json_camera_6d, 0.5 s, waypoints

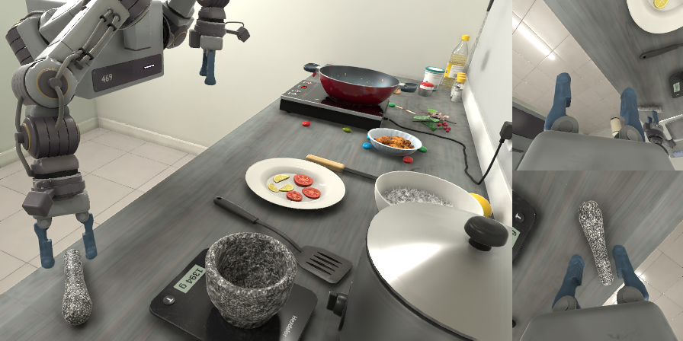R -281 125 555, 7 99 15, -89 13 -43, 42. L -114 -224 863, -12 89 44, 26 45 -85, 72. Base. Camera 468, 10 -87 -48
{"right": {"position": [-0.281, 0.125, 0.555], "rotation": [0.442, 0.107, -0.891, -0.894, 0.131, -0.428], "gripper": 0.042}, "left": {"position": [-0.114, -0.224, 0.863], "rotation": [0.957, -0.012, 0.291, 0.265, 0.452, -0.852], "gripper": 0.072}, "base": [0.000, 0.000, 0.000]}

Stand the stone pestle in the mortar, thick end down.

{"right": {"position": [-0.285, 0.131, 0.564], "rotation": [0.442, 0.107, -0.891, -0.894, 0.131, -0.428], "gripper": 0.050}, "left": {"position": [-0.114, -0.224, 0.863], "rotation": [0.957, -0.012, 0.291, 0.265, 0.452, -0.852], "gripper": 0.072}, "base": [0.000, 0.000, 0.000]}
